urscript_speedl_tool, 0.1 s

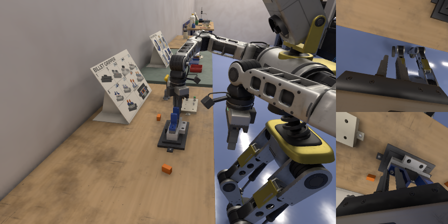R 41 414 780, 0 100 0, 43 0 -90, 16. L 185 355 465, 0 100 0, 18 0 98, 21. Base. Camera 507, 0 48 88, 100 0 0

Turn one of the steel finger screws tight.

speedl(in_tool([-0.002, 0.000, -0.004, 0.00, -0.01, -1.00]), a=5) # right
rq_move(217) # right
speedl(in_tool([0.000, 0.000, 0.000, 0.00, 0.00, 0.00]), a=5) # left
rq_move(206) # left
set_base([0.000, 0.000, 0.00])
